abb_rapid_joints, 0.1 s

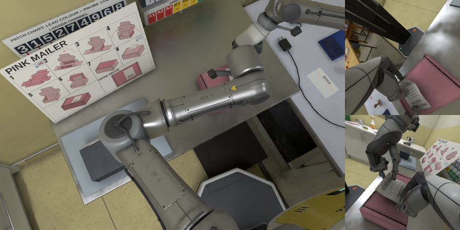R joints 54 44 -57 96 103 -68 -34, 569 -93 106, -28 1 -96, 0 100 1, 8, tips 16 33 134, 17 67 135, 7 47 78, -11 43 70. L joints 59 31 -69 120 72 -79 -93, 497 -43 121, 50 -33 -80, 86 6 51, 9, tips 16 -32 134, 16 -68 135, 7 -47 80, -11 -44 71. Torso joints 882. Base. Camera 260 298 975, 26 -10 -96, -37 -93 0
T_ROB_R: MoveAbsJ [54.3,43.7,-57.1,95.6,102.5,-68.4,-34.0], vmax, fine, tool0;
T_ROB_R: g_MoveTo 7.6;
T_ROB_R: Set_thumb [15.7,33.0,133.5];
T_ROB_R: Set_index [16.8,66.7,134.9];
T_ROB_R: Set_middle [7.2,47.0,77.9];
T_ROB_R: Set_ring [-10.7,43.3,69.5];
T_ROB_L: MoveAbsJ [59.3,31.4,-69.3,120.4,71.8,-79.4,-92.6], vmax, fine, tool0;
T_ROB_L: g_MoveTo 9.0;
T_ROB_L: Set_thumb [15.5,-32.4,134.4];
T_ROB_L: Set_index [16.4,-68.5,134.8];
T_ROB_L: Set_middle [7.0,-46.8,80.0];
T_ROB_L: Set_ring [-10.7,-43.8,71.1];
Set_torso [882.0];
Set_base [0.0,0.0,0.0];

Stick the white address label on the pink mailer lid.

T_ROB_R: MoveAbsJ [56.8,42.8,-55.4,89.6,105.5,-72.1,-37.7], vmax, fine, tool0;
T_ROB_R: g_MoveTo 11.5;
T_ROB_R: Set_thumb [15.6,31.3,134.1];
T_ROB_R: Set_index [16.2,71.2,136.2];
T_ROB_R: Set_middle [7.1,47.2,79.2];
T_ROB_R: Set_ring [-10.7,43.1,71.1];
T_ROB_L: MoveAbsJ [59.3,31.8,-67.6,119.2,74.1,-78.7,-93.1], vmax, fine, tool0;
T_ROB_L: g_MoveTo 9.3;
T_ROB_L: Set_thumb [15.9,-32.0,134.5];
T_ROB_L: Set_index [15.3,-69.0,134.7];
T_ROB_L: Set_middle [6.9,-46.1,79.1];
T_ROB_L: Set_ring [-10.7,-43.8,71.2];
Set_base [-0.1,-0.2,0.0];
